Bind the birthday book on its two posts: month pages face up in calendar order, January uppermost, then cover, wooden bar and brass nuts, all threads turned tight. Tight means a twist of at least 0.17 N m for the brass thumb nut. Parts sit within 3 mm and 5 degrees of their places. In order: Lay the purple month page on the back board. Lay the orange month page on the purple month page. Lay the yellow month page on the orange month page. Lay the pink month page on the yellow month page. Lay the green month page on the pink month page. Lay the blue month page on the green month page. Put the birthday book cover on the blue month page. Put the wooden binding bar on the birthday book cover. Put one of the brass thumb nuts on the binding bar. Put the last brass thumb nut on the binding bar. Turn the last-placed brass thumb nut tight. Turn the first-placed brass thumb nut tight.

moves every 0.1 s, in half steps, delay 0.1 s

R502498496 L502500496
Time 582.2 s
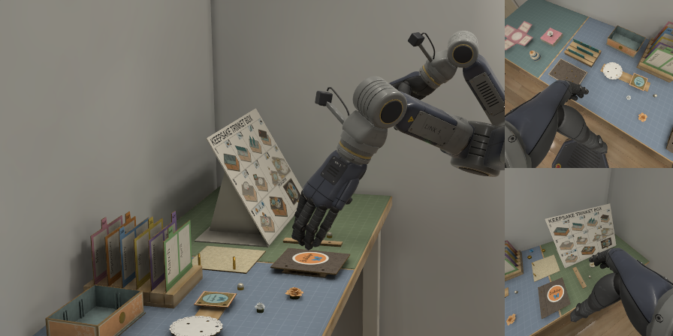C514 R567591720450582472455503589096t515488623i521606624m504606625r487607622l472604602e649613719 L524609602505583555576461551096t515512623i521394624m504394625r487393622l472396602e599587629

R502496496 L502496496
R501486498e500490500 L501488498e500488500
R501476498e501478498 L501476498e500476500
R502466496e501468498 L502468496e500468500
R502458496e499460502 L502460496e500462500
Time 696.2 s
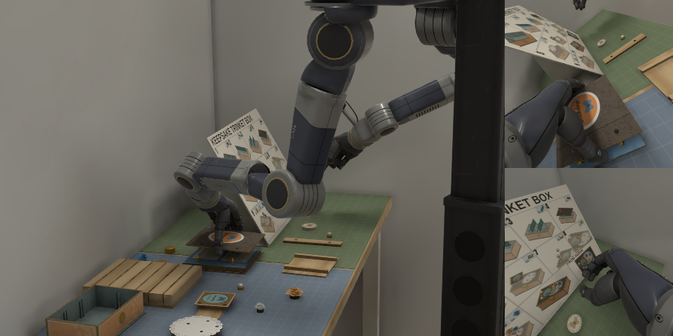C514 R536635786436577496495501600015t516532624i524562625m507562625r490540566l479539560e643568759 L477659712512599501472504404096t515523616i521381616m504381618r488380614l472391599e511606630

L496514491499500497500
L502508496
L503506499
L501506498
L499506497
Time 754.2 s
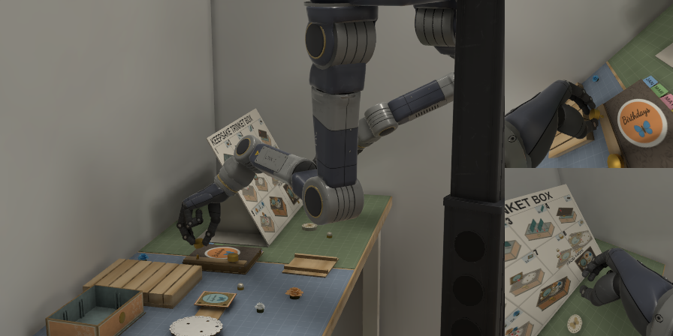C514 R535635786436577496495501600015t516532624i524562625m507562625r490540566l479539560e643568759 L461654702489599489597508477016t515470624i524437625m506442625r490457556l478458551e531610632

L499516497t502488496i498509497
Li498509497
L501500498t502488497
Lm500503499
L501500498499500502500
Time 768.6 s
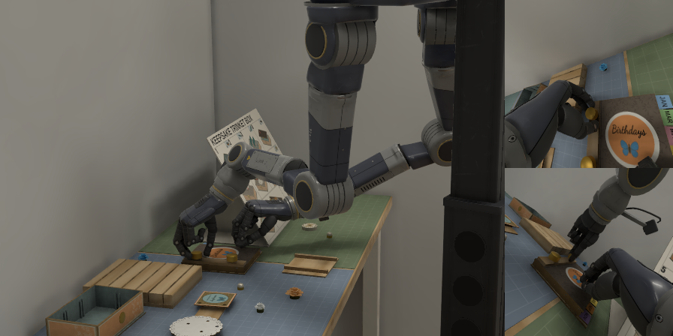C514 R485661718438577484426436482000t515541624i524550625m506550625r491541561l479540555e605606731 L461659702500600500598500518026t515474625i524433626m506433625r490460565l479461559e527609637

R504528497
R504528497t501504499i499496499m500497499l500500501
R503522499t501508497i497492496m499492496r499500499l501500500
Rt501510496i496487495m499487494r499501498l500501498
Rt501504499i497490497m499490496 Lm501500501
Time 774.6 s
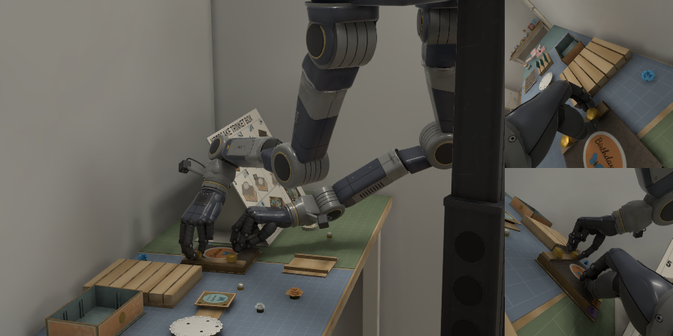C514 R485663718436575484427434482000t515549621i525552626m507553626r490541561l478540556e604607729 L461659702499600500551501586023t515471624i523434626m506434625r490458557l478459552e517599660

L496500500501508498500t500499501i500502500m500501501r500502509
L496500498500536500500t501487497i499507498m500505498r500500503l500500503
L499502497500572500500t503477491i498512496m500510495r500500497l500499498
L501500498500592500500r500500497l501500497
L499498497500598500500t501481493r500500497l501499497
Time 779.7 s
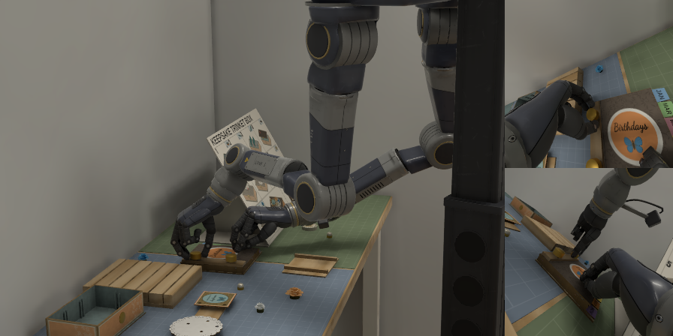C514 R485663717436575484427434482000t515549621i525552626m507553626r490541561l478540556e604607729 L460659702500600500597500525026t515473624i524432625m506432626r490458564l479461559e524607642

L498498499500400500500r500501501
L498498499500402500500r500501501
L500498500500432500500
L502500501500472500500
hold
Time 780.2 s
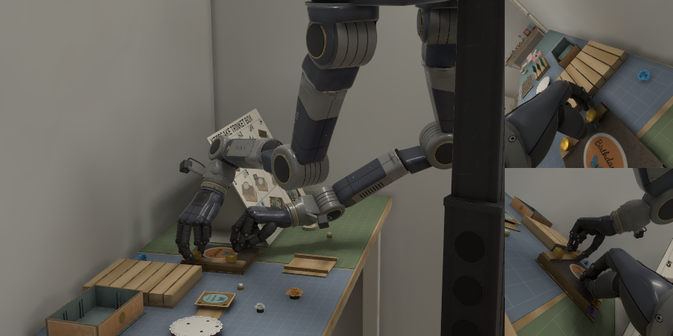C514 R485663717436575483427434482000t515549621i525552626m507553626r490541561l478540556e604607729 L460659702499600500551501586027t514474624i524432625m506432626r490460566l479461559e516599660

hold
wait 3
L498500499
hold
L498500499
hold
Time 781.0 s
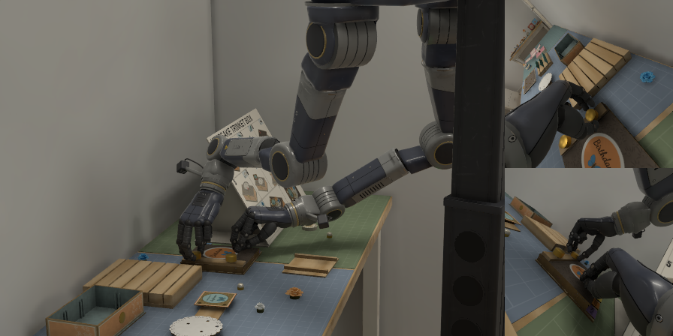C514 R485663717436575484427434482000t515549621i525552626m507553626r490541561l478540556e604607729 L460659702499600500550501586027t514474624i524432625m506432626r490460566l479461559e516599661

hold
L501500498501504498500t501495500i500504500m501505499
L501500498501514498500
L501500498500546500500i500504500
L501500498500580500500t500494498i499501500
L502500496500596500500t500486495i499504498m499506497r500500497l500500498
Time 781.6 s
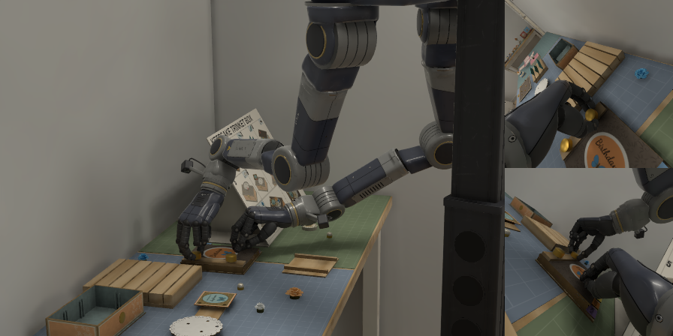C514 R485663717436575483427434482000t515549621i525552626m507553626r490541561l478540556e604607729 L460659702500600500577500564020t516471625i524437625m507436625r490460566l479461559e520604651

L500500496500600500500t500483494i499505498m499508497l501500497
L498500495500598500500r500500497
L498498495500596500500t499482494i499506498m500508497r500500497l501499498
L498498495502592501500l501500498
L496498495502586501500t497482494r500500497l500500498
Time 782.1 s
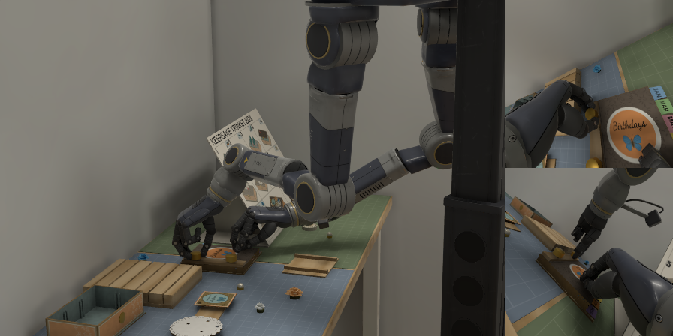C514 R485663717436575484427434482000t515549621i525552626m507553626r490541561l478540556e604607729 L460660702501600499599499486017t518469624i523437624m506437625r490460561l479460556e530610630

L496498495502580501500t497483494l500500498
L496498495502578501500r500499497l500500498
L494498495502576501500
L494498495502576501500t497484495r500499498l500499498
L493498496500578500500
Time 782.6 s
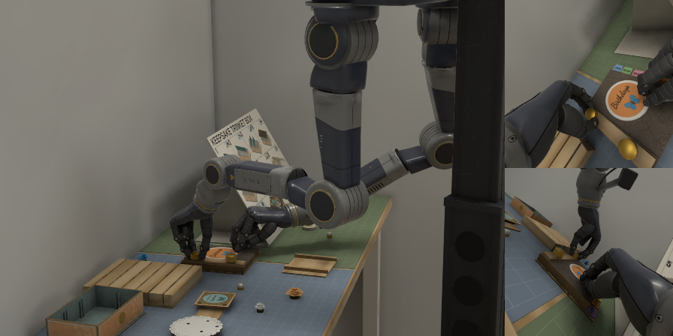C514 R485663717436575484427434482000t515549621i525552626m507553626r490541561l478540556e604607729 L461660702500600499562499421017t517468624i523437624m506436625r490459558l479460553e531610628

L493498496500582500500e448494522
L493498496501590498500t496485495i499506499r499499499l500499499
L492498498501598498500
L491498500501600498500t496486495r500499499
L491498500501598498500t496487496i499505499m500508497r500499499
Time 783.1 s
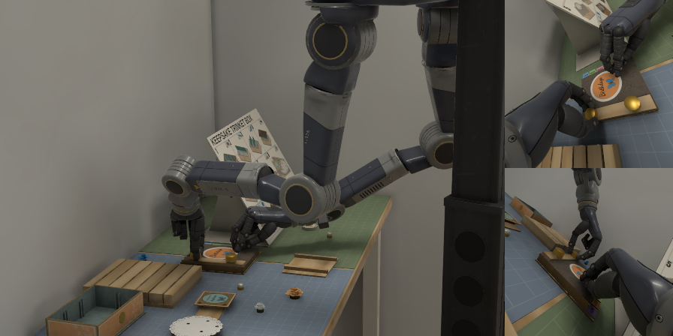C514 R485663717436575484427434482000t515549621i525552626m507553626r490541561l478540556e604607729 L460660701500600499481499402017t516468624i523437625m506436625r490458556l478459551e513606636

L493498501501598498500t496488496m500507497
L493498501501598498500i500504498
L493498501500598500500t496489496
L495496502500576500500t496490497m499507497
L495496502501536498500t497487496i499505499m499509497
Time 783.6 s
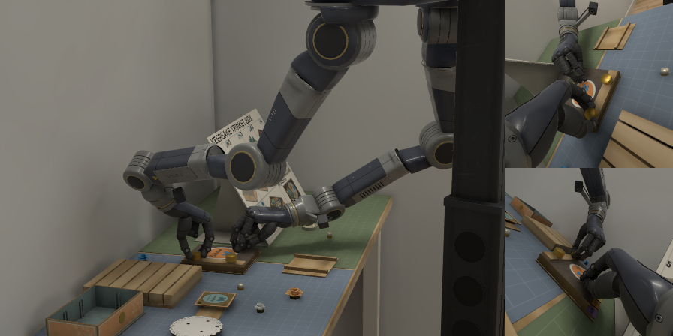C514 R485663717436575484427434482000t515549621i525552626m507553626r490541561l478540556e604607729 L460660701499600500411499455017t515468623i524436624m507435625r490457556l478458551e491592648

L497496501t498484494i499507498m499511495
L497496501500500500500t498483494
Li499508498m499512495
L499496502500498500500t499491498i499504499m500506498
L498496504500494500500t501500500i500499500m501500500
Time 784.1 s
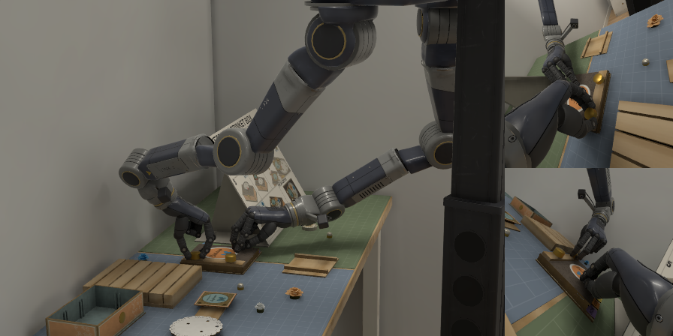C514 R485663717436575484427434482000t515549621i525552626m507553626r490541561l478540556e604607729 L460660701500600500407500463017t514468624i524437624m506435625r490457556l478458551e490590649

L498496504500470500500t500501500i500498500m500498500
L499498502500432500500t500502500i500498500
L501498498500408500500
L502498496500402500500
L501500498500402500500
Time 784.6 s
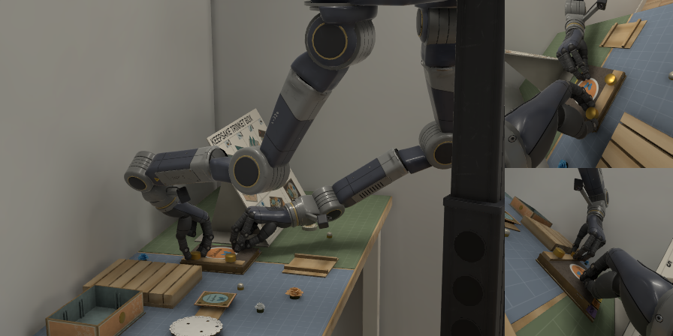C514 R485663717436575484427434482000t515549621i525552626m507553626r490541561l478540556e604607729 L459660701500600500439500421022t515470624i524434625m506433625r490457556l478458551e505602639

L500500500500402500500
L502498501499402502500
L502498501499402502500
L500498500502406501500i499501499
L500500500502416501500i499502499
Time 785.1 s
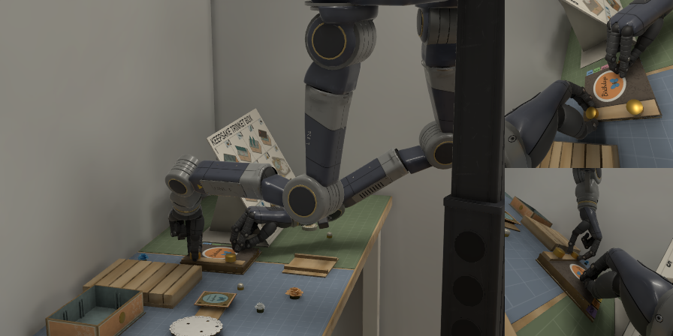C514 R485663717436575484427434482000t515549621i525552626m507553626r490541561l478540556e604607729 L460659701500600499527499404022t515470624i524434625m506433625r490457556l478458551e527609629

L502500501500422500500
L502500501500424500500
L500500500500424500500i500502500
L500500500500422500500
L500500500500418500500t500499499
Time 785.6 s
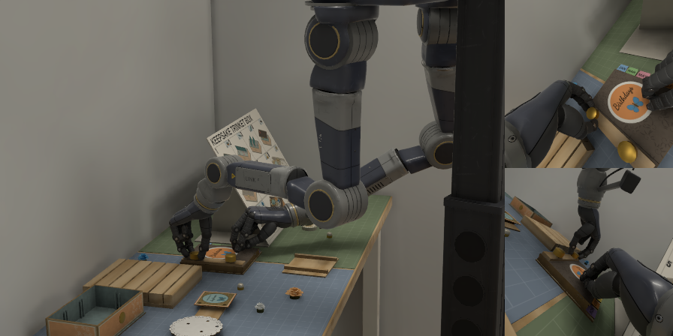C514 R485663717436575484427434482000t515549621i525552626m507553626r490541561l478540556e604607729 L460659701500600500585499448022t515471624i524435624m506433625r490457556l478458551e531610627

L500500500500414500500
L499500502499408502500e470494557
L497498501499402502500t500498500
L499498502500400500500
L497500501500400500500
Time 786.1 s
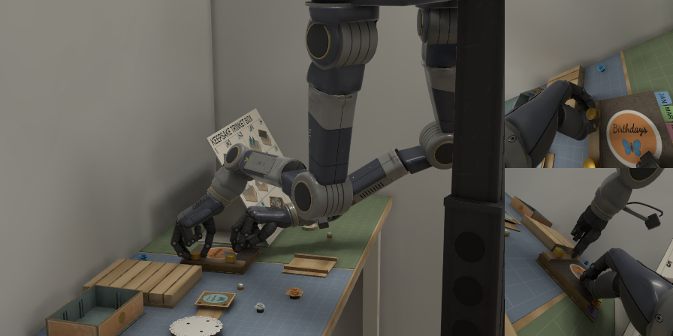C514 R485663717436575484427434482000t515549621i525552626m507553626r490541561l478540556e604607729 L460660702500600500595500531023t514472624i524435624m506433625r490457556l478458551e523607643

L497500501500400500500i500499500
L498498499500408500500t502497499i500500501
L500498500500442500500t502496499i500501500
Li500501500
hold
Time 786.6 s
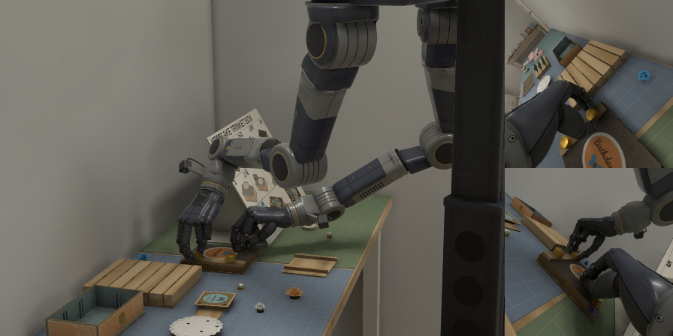C514 R485663717436575483427434482000t515549621i525552626m507553626r490541561l478540556e604607729 L460659702499600499551501586021t514470623i524436625m506433625r490457556l478458551e516599661

L499500497501500498500t502497500
L499500497t501501501i500498501m500503501r500502511l501502509
L499500497500504500500t501495499i499501500m500503499r500502510
L497500496500514500500t502482495i499508498m500508497r500501505l500501504
L496502498501546498500t503470488i498514495m499512494r500500497l500500498
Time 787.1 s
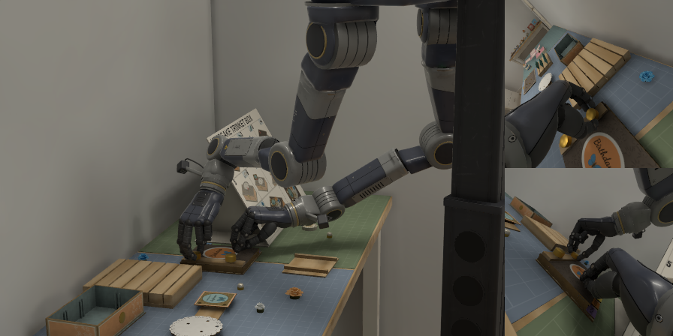C514 R485663717436575484427434482000t515549621i525552626m507553626r490541561l478540556e604607729 L460659702500600500555500584019t515470624i523437625m506436624r490460565l479461559e516600659

L497502496500580500500t503474490i499511496m499510495r500500497
L498500495500596500500t503473489i498511496m500512495r500500497l501499498
L498498495500600500500t502474490i498510497m501510496r500500497l501499498
L498498495500600500500t500476490m500509497l501499498
L497498496500600500500t499477492i499509498m500508498r500499497l500500498
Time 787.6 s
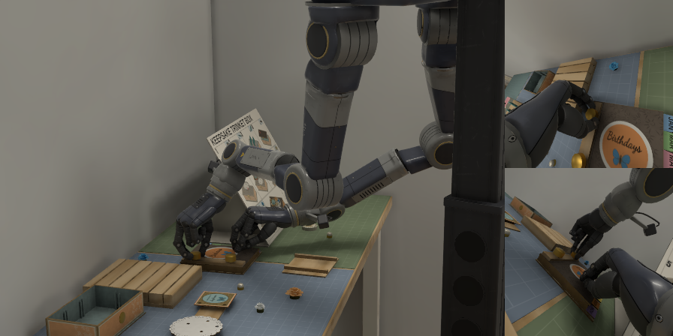C514 R485663717436575484427434482000t515549621i525552626m507553626r490541561l478540556e604607729 L460660702501600500597499523016t518469624i523438624m506437624r490460560l479460555e526608637

L497498496502594501500t498480493i499508498m500507498l500500498
L498498495502586501500t497483494i499507498m500506498r500499498l500500498
L496500495502582501500t497486495i499505498m500504498l500499498
L496500495502578501500t496489497i499504499m500503499r499499499
L496498495502576501500t496490497
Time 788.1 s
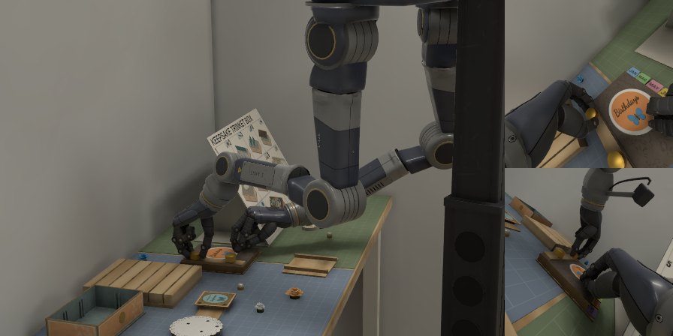C514 R485663717436575484427434482000t515549621i525552626m507553626r490541561l478540556e604607729 L460660702501600499582499443017t517469624i524437625m506437624r490458557l478459551e532610627

L496498495502578501500t497488496i499505498m500505498r500499499
L495500497502580501500r500499499
L493500496500584500500i498506498
L493498496500592500500t498485495i498507498m500506497e432488526
L494498499502598501500t498483494i498509498m500508497
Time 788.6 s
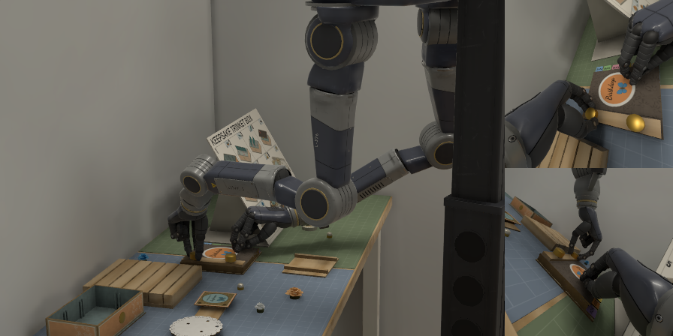C514 R485663717436575484427434482000t515549621i525552626m507553626r490541561l478540556e604607729 L460660701500600499519499402017t516468623i524437625m506436624r490457556l478459551e522608632

L494498499503600499500t498482494
L493498501501600498500t498482494i498510497m500509497
L493498501500600500500
L495498502502600501500t497483494i499509497m500508497
L495498502503598499500t497485495
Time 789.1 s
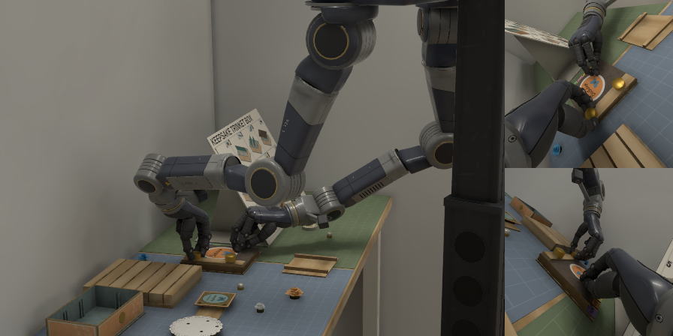C514 R485663717436575484427434482000t515549621i525552626m507553626r490541561l478540556e604607728 L460660701500600499432499427016t516467623i524437625m505436625r490457556l478459551e497598643

L495496502501576498500
L497496501500536500500t498486495i498508498m501508497
L497496501t498487496
Li498507498m500508497
Lt499487496
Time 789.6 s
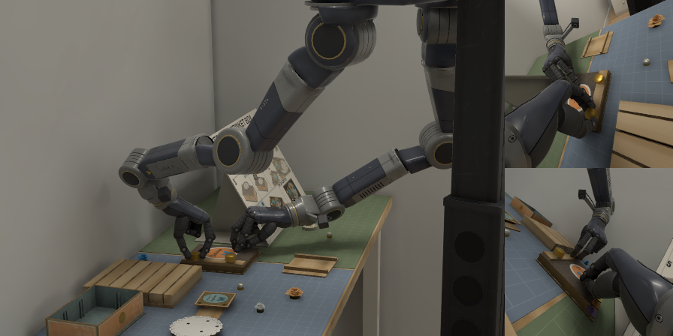C514 R485663717436575484427434482000t515549621i525552626m507553626r490541561l478540556e604607728 L459660701500600500407500463017t514468623i524437625m507435625r490457556l478459551e489590649

Lt500493498i499504499m500504499
L497498501500496500500t501500500i501500500m501500500
L499498502500472500500t500501500i500499500m500499500
L501500503501434503500t500502500i500498500m500498500
L502500501501408503500
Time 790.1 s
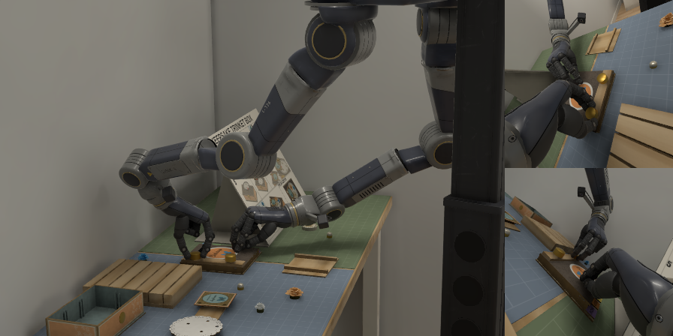C514 R485663717436575484427434482000t515549621i525552626m507553626r490541561l478540556e604607728 L459660702500600499419499441021t514470624i525434625m506433625r490457556l478459551e495596645

L502500496500402500500m500500499
L501500498500402500500m500501500
L502500501500402500500m500501500
L502498501502402501500
L503498499502402501500
